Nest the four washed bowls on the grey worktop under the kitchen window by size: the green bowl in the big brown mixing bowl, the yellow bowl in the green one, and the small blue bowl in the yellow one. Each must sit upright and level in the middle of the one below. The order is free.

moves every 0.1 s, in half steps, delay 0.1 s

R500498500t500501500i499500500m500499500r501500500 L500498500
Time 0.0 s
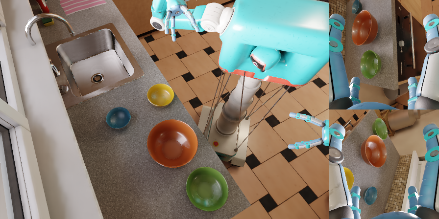C560 R517639419525544414414469459126t500427623i572500623m500572623r428500623e493681493 L610667324425556536551513585126t500573623i573500623m500427623r427500623e707672334

R491502496t500509500i491500500m500491500r509500500
R476510485t500512500i488500500m500488500r512500500
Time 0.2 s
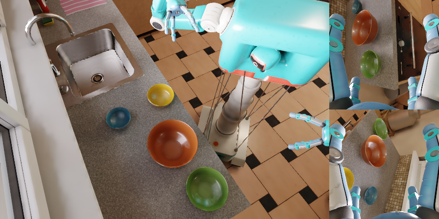C560 R515639418525544414414469459121t500432624i567500624m500567624r433500624e493681493 L610667324425556536551513585126t500573623i573500623m500427623r427500623e707672334

R461522470t500511500i489500500m500489500r511500500
R447534451t500508499i490500499m500490499r510500499
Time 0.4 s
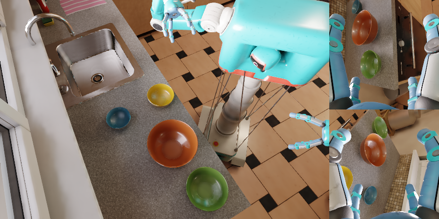C560 R512641416526544414414469459109t500439623i561500624m500561624r439500624e493683492 L610667324425556536551513585126t500573623i573500623m500427623r427500623e707672334

R448542435t500506500i490500500m500490500r510500500e501520483
R460548423t500505500i489500500m500489500r511500500e499516482
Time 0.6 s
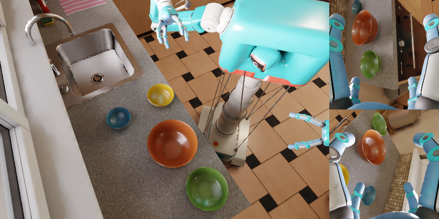C560 R505646408526544414414470459100t500443623i556500623m500556623r444500623e493686490 L610667324425556536551513585126t500573623i573500623m500427623r427500623e707672334

R476550415t500506500i488500500m500488500r512500500e493512475
R490552413t500507500i489500500m500489500r511500500e491510472 L501498503
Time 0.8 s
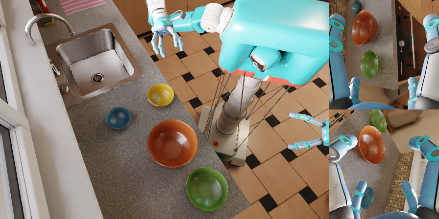C560 R502652399526544414414470459090t500446623i549500623m500549623r451500623e492687487 L610667324425556536551513585126t500573623i573500623m500427623r427500623e707672334

R503550409t500508500i489500500m500489500r511500500e485506469
R514548410t500508500i488500500m500488500r512500500
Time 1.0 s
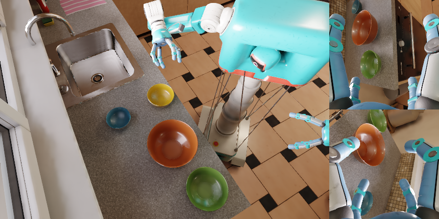C560 R502658389526544414414470459079t500450623i543500623m500543623r457500623e490688484 L610667324425556536551513585126t500573623i573500623m500427623r427500623e707672334

R524548410t500508500i488500500m500488500r512500500
R532546412t500508500i489500500m500489500r511500500
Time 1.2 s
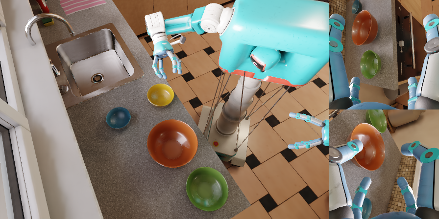C560 R505665376526544414414470459065t500456623i535500624m500535624r465500624e488688479 L610667324425556536551513585126t500573623i573500623m500427623r427500623e707672334

R538546414t500512500i494500500m500494500r506500500
R542544416t500512500i496500500m500496500r504500500
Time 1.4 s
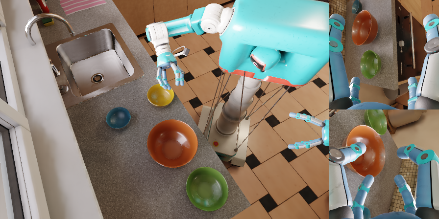C560 R508669369526544414414469459057t500461623i531500623m500531623r469500623e486688473 L610667324425556536551513585126t500573623i573500623m500427623r427500623e707672334

R545542417505502502500t500503500i494500499m500494499r506500499
R549540419513502506500t500509497i484500494m500484494r516500494
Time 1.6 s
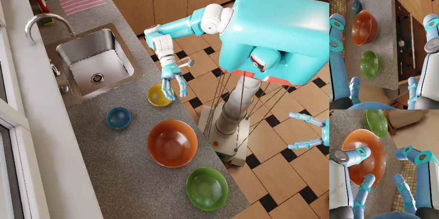C560 R514675358525547415414470458048t500466623i528500623m500528623r472500623e483688465 L610667324425556536551513585126t500573623i573500623m500427623r427500623e707672334

R551540420519504511500t500503499i496500499m500496499r504500499e481488385
R553538420527506514500t500510498i491500497m500491497r509500497e490486364
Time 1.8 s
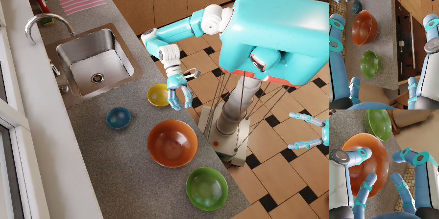C560 R518679351522553418415470457037t500471622i521500620m500521620r479500620e481686452 L610667324425556536551513585126t500573623i573500623m500427623r427500623e707672334

R554538423533508515500t500500502i509500503m500509503r491500503e504484353
R555538426535508515500t500499501i508500502m500508502r492500502
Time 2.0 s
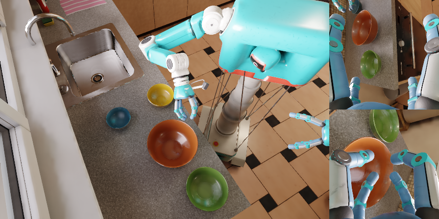C560 R523684342517563425415471456034t500474622i521500621m500521621r479500621e481685436 L610667324425556536551513585126t500573623i573500623m500427623r427500623e707672334

R556538427533508515500
R557540429533508515500
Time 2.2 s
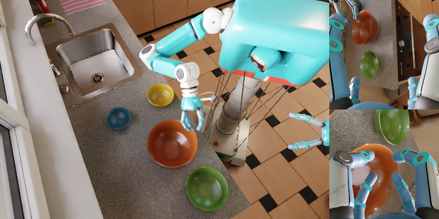C560 R531690332510576435415472455044t500471623i528500623m500528623r472500623e485683420 L610667324425556536551513585126t500573623i573500623m500427623r427500623e707672334

R557542429532506516500
R557544431532506516500
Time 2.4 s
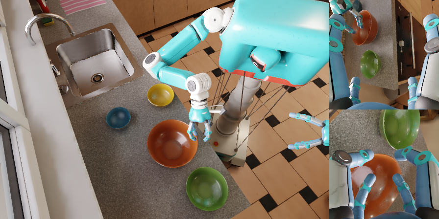C560 R535694326505582443415473454045t500471623i529500623m500529623r471500623e491681406 L610667324425556536551513585126t500573623i573500623m500427623r427500623e707672334

R553546434531506514500e578488401
R546548440529506513500e581490415
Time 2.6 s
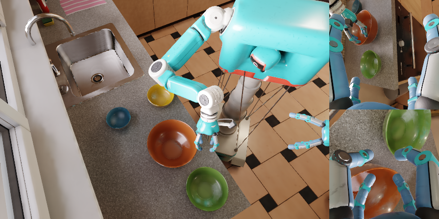C560 R540700318499588453415474453045t500471623i529500623m500529623r471500623e499680395 L610667324425556536551513585126t500573623i573500623m500427623r427500623e707672334

R534544454525506513500
R519536471517504510500
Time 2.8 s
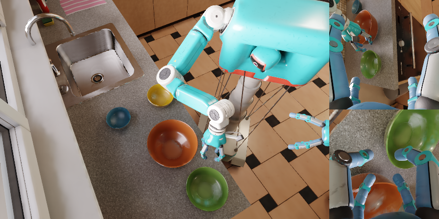C560 R544706312494593463416475452045t500471623i529500623m500529623r471500623e507678388 L610667324425556536551513585126t500573623i573500623m500427623r427500623e707672334

R508520486509502504500
R502506496
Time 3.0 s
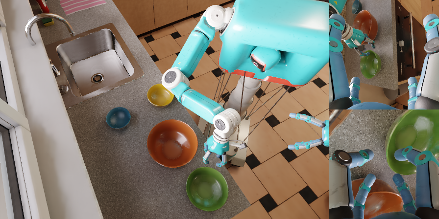C560 R545709310492594467416476452045t500471623i529500623m500529623r471500623e510678385 L610667324425556536551513585126t500573623i573500623m500427623r427500623e707672334

hold
hold
hold
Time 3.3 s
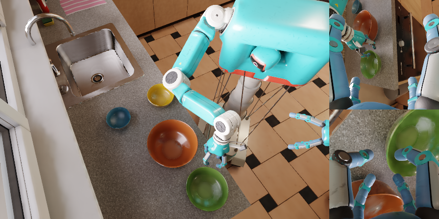C560 R545709310492594467416476452045t500471623i529500623m500529623r471500623e510678385 L610667324425556536551513585126t500573623i573500623m500427623r427500623e707672334

hold
R501494503
hold
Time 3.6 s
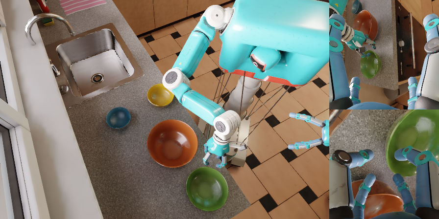C560 R545709310492594467416476452045t500471623i529500623m500529623r471500623e510678385 L610667324425556536551513585126t500573623i573500623m500427623r427500623e707672334

hold
R499498502
R497510497t500504500i496500500m500496500r504500500
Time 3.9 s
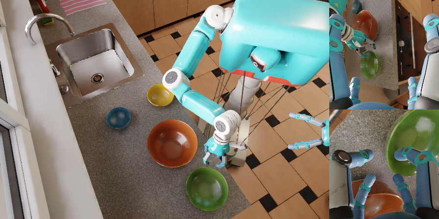C560 R545708310492594467416476452045t500471623i529500623m500529623r471500623e510677385 L610667324425556536551513585126t500573623i573500623m500427623r427500623e707672334

R496526489
R497542481500502500500t500504500i496500500m500496500r505500500
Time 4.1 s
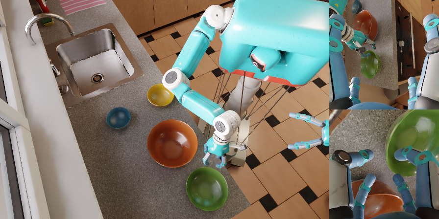C560 R545711309492594467415476452040t500473623i527500623m500527623r473500623e511678385 L610667324425556536551513585126t500573623i573500623m500427623r427500623e707672334

R494550478t500504500i495500500m500495500r505500500
R495542482t500504500r504500500
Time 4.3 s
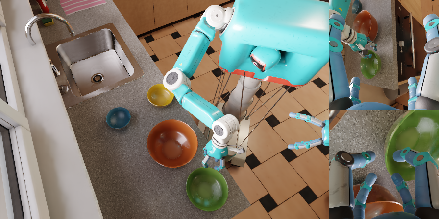C560 R544716307492594467415476453037t500475623i526500623m500526623r475500623e512680385 L610667324425556536551513585126t500573623i573500623m500427623r427500623e707672334

R496530489t500504500i496500500m500495500r505500500
R499514497t500504500i495500500m500495500r505500500
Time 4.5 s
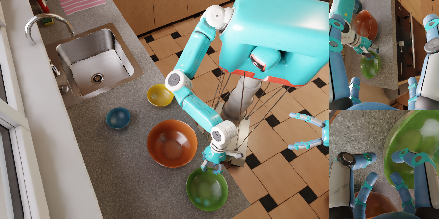C560 R543720305492594467415476453032t500477623i523500623m500523623r477500623e513681385 L610667324425556536551513585126t500573623i573500623m500427623r427500623e707672334

R502502501t500504500m500495500r505500500
Rt500504500i495500500m500495500r505500500
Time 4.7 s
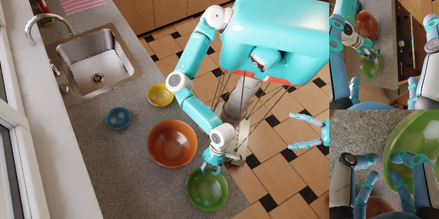C560 R543722305492594467415476453027t500480623i521500623m500520623r480500623e513681385 L610667324425556536551513585126t500573623i573500623m500427623r427500623e707672334

Rt500504500i495500500m500495500r505500500
R499496502t500504500i495500500m500495500r505500500
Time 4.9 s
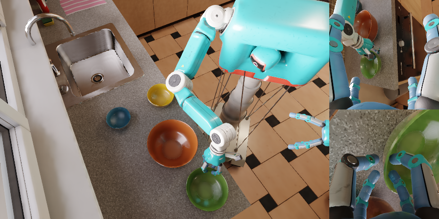C560 R544722305492594467415476453022t500482623i518500623m500518623r483500623e513681385 L610667324425556536551513585126t500573623i573500623m500427623r427500623e707672334

Rt500504500i495500500m500495500r505500500
Rt500504500i500500499m500495500r505500500
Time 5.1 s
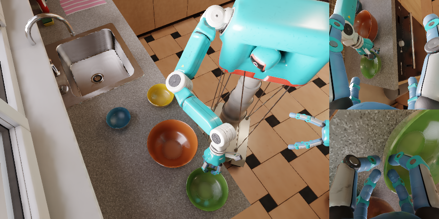C560 R543722305492594467415476453017t500484623i516500624m500515623r485500623e513681385 L610667324425556536551513585126t500573623i573500623m500427623r427500623e707672334

Rt500504500i500500499m500495500r505500500
Rt500504501m500494500r505500500
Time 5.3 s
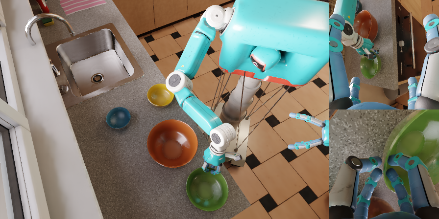C560 R543722305492594467415476453013t500487623i516500623m500513624r488500623e513681385 L610667324425556536551513585126t500573623i573500623m500427623r427500623e707672334

Rt500504500m500499499r506500500
Rt500505500m500500499r506500500
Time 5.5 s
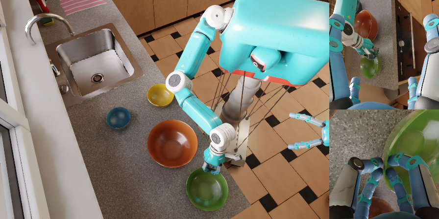C560 R543722305492594467415476453008t500490624i516500623m500512624r491500624e513681385 L610667324425556536551513585126t500573623i573500623m500427623r427500623e707672334

Rt500506500r501500500
Rt500505500r500500499
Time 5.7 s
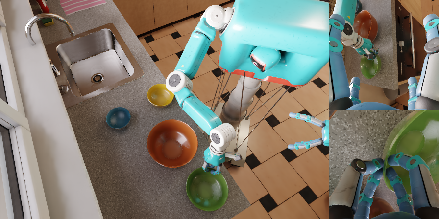C560 R543722305492594467415476453007t500492623i516500623m500513624r492500625e513681385 L610667324425556536551513585126t500573623i573500623m500427623r427500623e707672334

Rt500502499i499500500m500497499r505500498
Rt500509494i487500494m500485492r518500490
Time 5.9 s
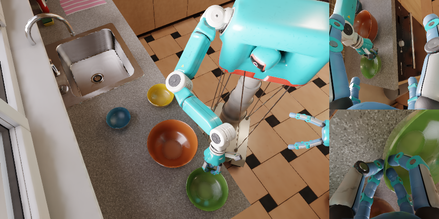C560 R543722305492594467415476453006t500493624i516500623m500513624r491500624e513681385 L610667324425556536551513585126t500573623i573500623m500427623r427500623e707672334

Rt500517487i476500485m500474483r529500480
Rt500522483i470500478m500468475r534500471
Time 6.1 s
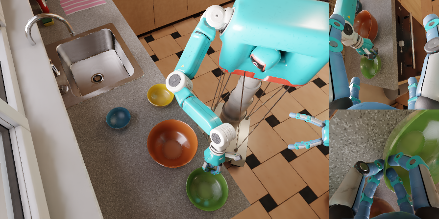C560 R543722305492594467415476453003t500494623i514500622m500511623r493500624e513681385 L610667324425556536551513585126t500573623i573500623m500427623r427500623e707672334

Ri473500480m500470476
Ri474500481m500471477r533500472
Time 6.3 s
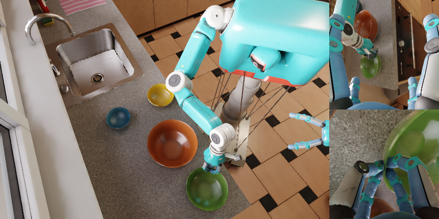C560 R543722305491594467415476453001t500495622i512500621m500509622r494500624e513681385 L610667324425556536551513585126t500573623i573500623m500427623r427500623e707672334

hold
Ri474500482
R502494501
R501486503
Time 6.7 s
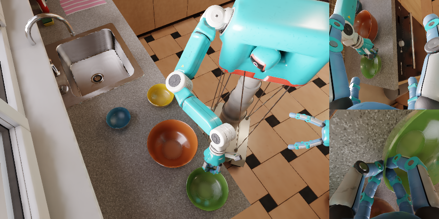C560 R543722305491594467415476453001t500495622i512500621m500509622r494500624e513681385 L610667324425556536551513585126t500573623i573500623m500427623r427500623e707672334

R501474503
R498454504e495490498
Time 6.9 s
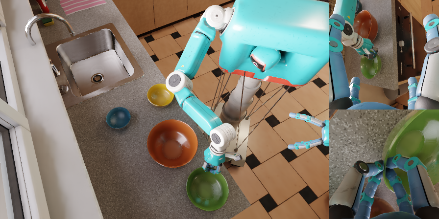C560 R543721305492594467415476453001t500495622i512500621m500510622r494500624e513680384 L610667324425556536551513585126t500573623i573500623m500427623r427500623e707672334

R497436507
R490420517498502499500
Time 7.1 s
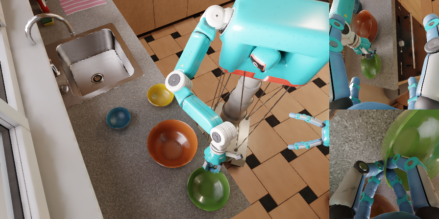C560 R543716305492594468415476453002t500495622i511500621m500511623r493500624e512678384 L610667324425556536551513585126t500573623i573500623m500427623r427500623e707672334

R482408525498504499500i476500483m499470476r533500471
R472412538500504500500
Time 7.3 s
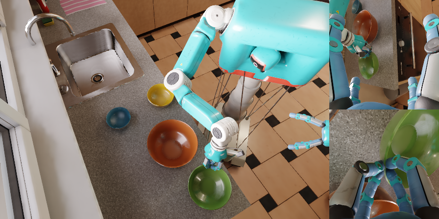C560 R542707307492594467415477454002t500495622i511500621m500510623r493500624e509674384 L610667324425556536551513585126t500573623i573500623m500427623r427500623e707672334

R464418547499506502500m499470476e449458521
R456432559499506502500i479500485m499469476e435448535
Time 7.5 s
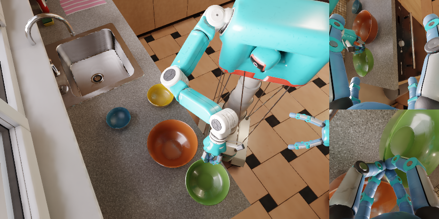C560 R537696313491594468413477456002t500495622i510500621m500511623r493500624e504670386 L610667324425556536551513585126t500573623i573500623m500427623r427500623e707672334

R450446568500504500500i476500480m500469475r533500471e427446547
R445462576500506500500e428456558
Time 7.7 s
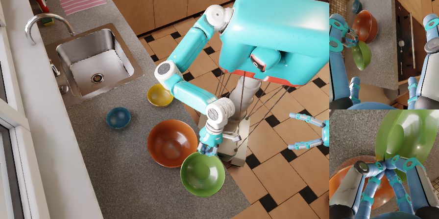C560 R534691318491594468413476456001t500496622i510500621m500510623r494500623e496664391 L610667324425556536551513585126t500573623i573500623m500427623r427500623e707672334

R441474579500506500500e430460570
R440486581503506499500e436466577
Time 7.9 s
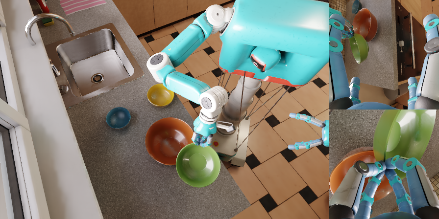C560 R528687326490594468412476458001t500496622i510500621m500510623r494500623e488659399 L610667324425556536551513585126t500573623i573500623m500427623r427500623e707672334

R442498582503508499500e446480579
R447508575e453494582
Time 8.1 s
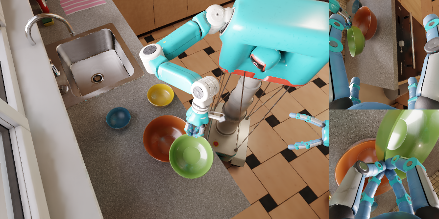C560 R522686335490594469411477460001t500495622i510500621m500509623r494500623e482657408 L610667324425556536551513585126t500573623i573500623m500427623r427500623e707672334

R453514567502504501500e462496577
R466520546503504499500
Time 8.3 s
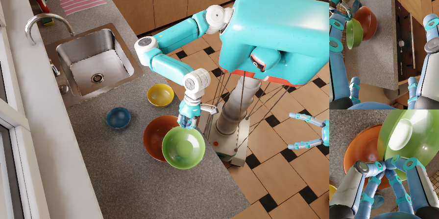C560 R516688343489594469411477461001t500495622i510500621m500509623r494500623e478656416 L610667324425556536551513585126t500573623i573500623m500427623r427500623e707672334

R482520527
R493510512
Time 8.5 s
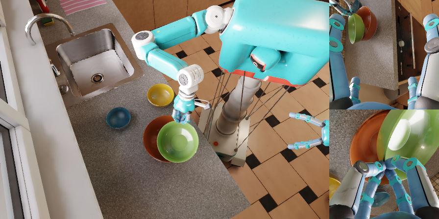C560 R513691348489595470410478462000t500495622i510500621m500509623r494500623e477657420 L610667324425556536551513585126t500573623i573500623m500427623r427500623e707672334

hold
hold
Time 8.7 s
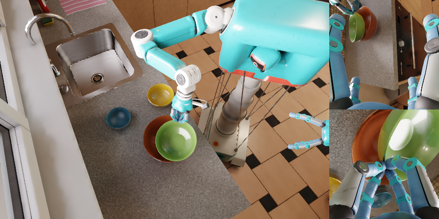C560 R512692348489595470410478462000t500495622i510500621m500509623r494500623e476657421 L610667324425556536551513585126t500573623i573500623m500427623r427500623e707672334

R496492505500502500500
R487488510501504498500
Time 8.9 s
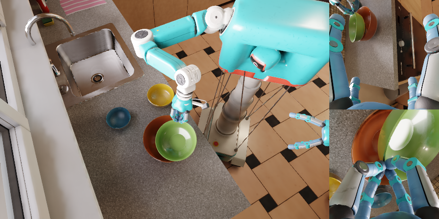C560 R512692349489595470410478462000t500495622i510500621m500509623r494500623e476657421 L610667324425556536551513585126t500573623i573500623m500427623r427500623e707672334

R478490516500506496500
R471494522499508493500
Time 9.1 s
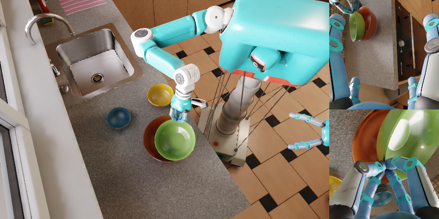C560 R510691350490595471409479464000t500496622i510500621m500509623r494500623e475656424 L610667324425556536551513585126t500573623i573500623m500427623r427500623e707672334

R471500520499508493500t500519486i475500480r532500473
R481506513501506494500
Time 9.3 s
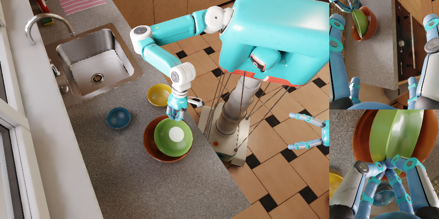C560 R507691352492595471407482467000t500496621i511500622m500510624r494500623e474655428 L610667324425556536551513585126t500573623i573500623m500427623r427500623e707672334

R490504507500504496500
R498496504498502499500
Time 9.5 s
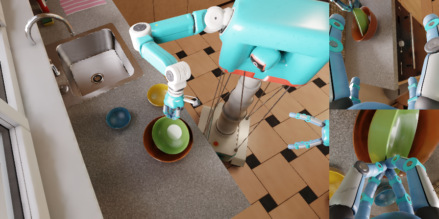C560 R505692353493596472406484469000t500496621i511500622m500510624r494500623e474655430 L610667324425556536551513585126t500573623i573500623m500427623r427500623e707672334

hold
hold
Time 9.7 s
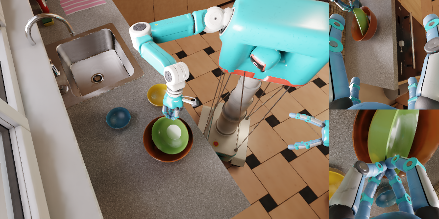C560 R505692353493596471406484469000t500496621i511500622m500510624r494500623e474655430 L610667324425556536551513585126t500573623i573500623m500427623r427500623e707672334

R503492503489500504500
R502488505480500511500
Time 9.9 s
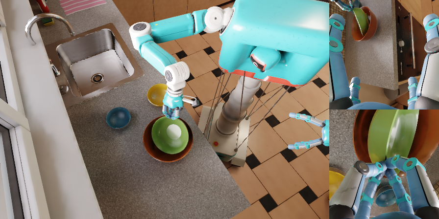C560 R505692353493595471406483469000t500496621i511500622m500510624r494500623e474655431 L610667324425556536551513585126t500573623i573500623m500427623r427500623e707672334

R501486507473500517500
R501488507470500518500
